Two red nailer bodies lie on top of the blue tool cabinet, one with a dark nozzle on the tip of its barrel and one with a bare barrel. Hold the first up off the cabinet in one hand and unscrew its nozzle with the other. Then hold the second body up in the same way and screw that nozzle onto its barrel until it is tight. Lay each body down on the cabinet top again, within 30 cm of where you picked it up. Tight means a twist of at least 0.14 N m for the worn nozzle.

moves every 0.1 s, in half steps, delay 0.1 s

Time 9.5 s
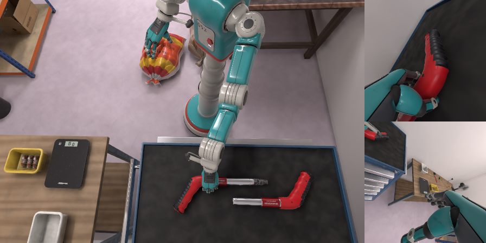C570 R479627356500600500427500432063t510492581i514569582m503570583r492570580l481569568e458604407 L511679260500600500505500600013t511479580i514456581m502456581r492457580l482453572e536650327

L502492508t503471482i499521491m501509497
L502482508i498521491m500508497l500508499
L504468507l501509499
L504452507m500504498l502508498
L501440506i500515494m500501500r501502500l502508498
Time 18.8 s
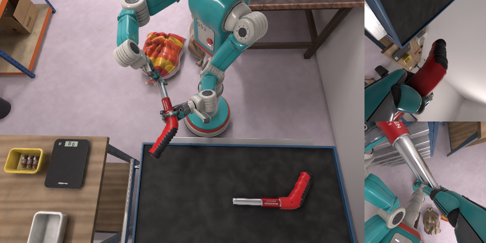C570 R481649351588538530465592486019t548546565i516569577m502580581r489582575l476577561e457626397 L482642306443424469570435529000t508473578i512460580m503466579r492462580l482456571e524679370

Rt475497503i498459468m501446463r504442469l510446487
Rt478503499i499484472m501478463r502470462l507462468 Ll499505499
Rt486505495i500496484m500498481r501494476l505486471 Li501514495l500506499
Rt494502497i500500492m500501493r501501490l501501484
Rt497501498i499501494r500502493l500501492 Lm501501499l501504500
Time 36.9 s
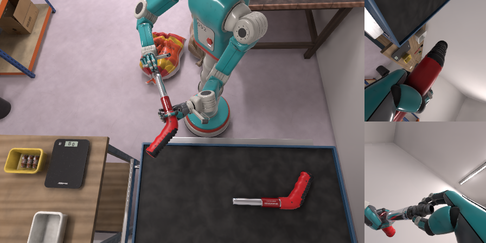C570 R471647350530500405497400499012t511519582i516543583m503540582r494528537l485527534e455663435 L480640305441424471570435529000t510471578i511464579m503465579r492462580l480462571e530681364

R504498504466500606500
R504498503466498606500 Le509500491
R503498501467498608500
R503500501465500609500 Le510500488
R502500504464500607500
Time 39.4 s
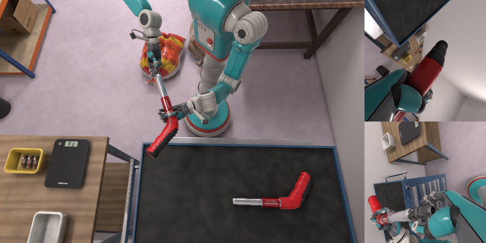C570 R471646350531500405469595490031t510511582i516551583m504552583r494527540l485526537e446620432 L480640305441424471570435529000t509471578i511464579m503465579r492462580l481461571e540682358

R502502504520500441500l501499502
R503498501528502417500e496518504
R503496501530502403500l500500501
R504498503532500394500
R504498503533500392500
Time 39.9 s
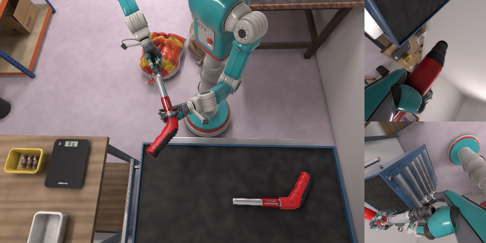C570 R471647350530500404533594511030t510511582i516551583m504551583r494526543l486525539e445623433 L480640305441424471570435529000t509471578i511464579m503465579r492462580l480461571e541682358

R505498502533498392500 L503496501
R505498502533498392500
R504498503533500392500
R504498503534500394500
R504498503534500394500
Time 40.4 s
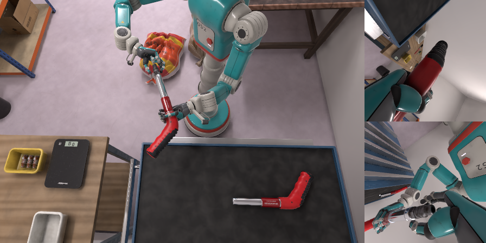C570 R471647350530500405594519529030t510511582i516551583m504551583r494526543l486526539e445639430 L481640305441424471570435529000t509471578i511464579m503465579r492462580l480461571e541682358

R504498503534500394500
R504498503534500394500
R504498503534500394500
R504498503534500394500
R501498502532500394500
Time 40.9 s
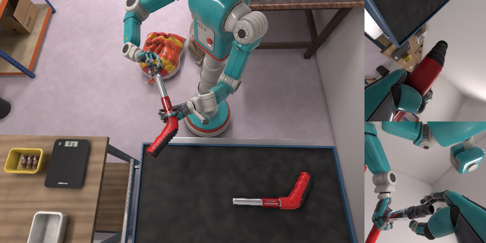C570 R471646350530501405556419517030t510511582i516551583m504551583r494526543l486526539e450655431 L481640305441424471570435529000t509471578i511464579m503465579r492462580l480461571e541682358

R501498502532500394500e525548514
R503500501534500394500
R504500503533500396500
R502498504530500407500e547554514
R501498502526502418500e562558507
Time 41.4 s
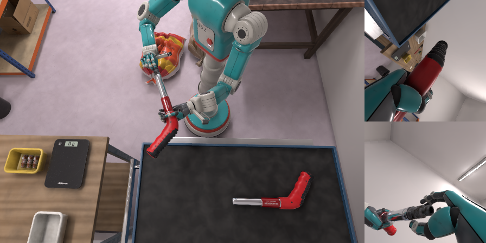C570 R471646350530500405467406489030t510511582i516551583m504551583r494526543l486526539e460669436 L481640305441424471570435529000t509471578i511464579m503465579r492462580l480461571e540682357

R503498501522500428500e561552501
R504496504517498440500e524520499 L501498502
R504496503516498447500e479484497
R500500500517500449500e462470495
R498502501521502438500
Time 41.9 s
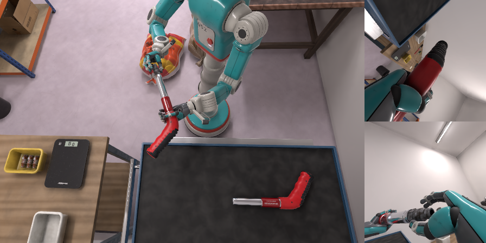C570 R471646350531499405424440476030t510511582i516551583m504551583r494526543l486526539e463672437 L481640305441424471570435529000t509471578i511464579m503465579r492462580l480461571e540682357

R499500503528502417500
R504500503527500420500
R505502502515498454500
hold
hold
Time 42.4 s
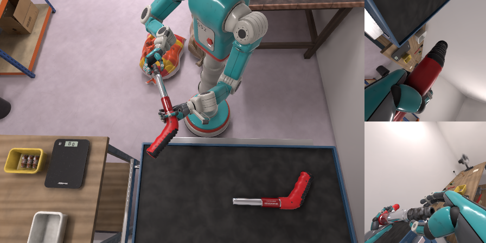C570 R471646350530500405405488470030t510511582i516551583m504551583r494526543l486526539e460669434 L481640305441424471570435529000t509471578i511464579m503465579r492462580l480461571e540682357

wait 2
R506498504
R509498504t500505500i500495500m500495500
R509500504
Rt500505500i500495500m500495500
Rt500504500i500495500m500495500
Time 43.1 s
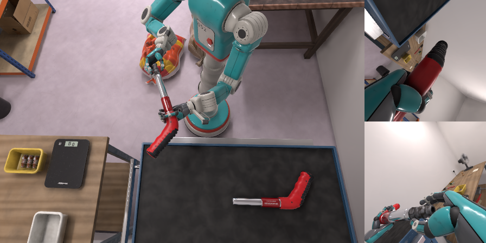C570 R472647350530500405405488470023t510514582i516547583m504547583r494526543l486526539e460670434 L481640305441424471570435529000t509471578i511464579m503465579r492462580l480461571e540682357

R501498502t500504500i500495500m500495500
Rt499504500i500495500m500495500
Rt499500500i500495500m500499500
Ri499494500
Rt500505499i499498500m500497499
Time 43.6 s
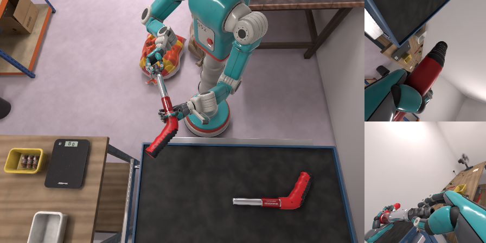C570 R472646350530500405405488470015t510517583i516541583m504543583r494526543l486526539e460670434 L481640305441424471570435529000t509471578i511464579m503465579r492462580l481462571e540682357

Rt501512497i499498499m500494498l500500499
Rt502514496i499497498m500494498r500500498l500500498
Ri499496498l501500498
R502498504499500507500t501511497i499495498m499493497r500500498
R501498502486500543500r500500498l501500498
R501498502472500579500t501511497
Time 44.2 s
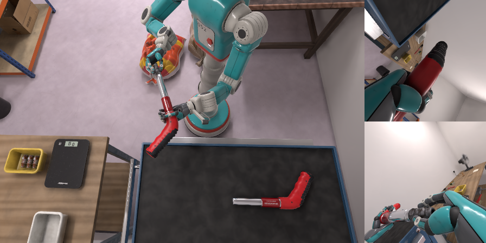C570 R472646350530500405406486470013t510519582i516540583m504543583r494526541l486526537e460670434 L481640305441424471570435529000t509471578i511464579m503465579r492462580l481462571e540682357

R502500504474500582500r500500498
R504500503480500568500t499512496r500500498l500500499 Ll500501500
R504498503481500556500
R502500504481500556500m501493497e529524499
R501502502482502558500
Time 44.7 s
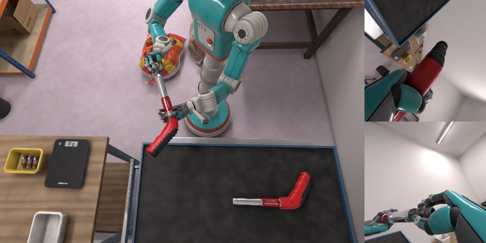C570 R472646350531499405434428479012t511519582i516540583m503542583r494526539l486526535e464673437 L481640305441424471570435529000t509471578i511464579m503465579r492462580l480461571e540682357

R501500502481502561500
R504496503480500563500t498513496i499495498r500501499l500501499
R502498504476498577500
R502498504469500594500
R504498503465500605500t498514495i499494498m499492497r499501499l500501500
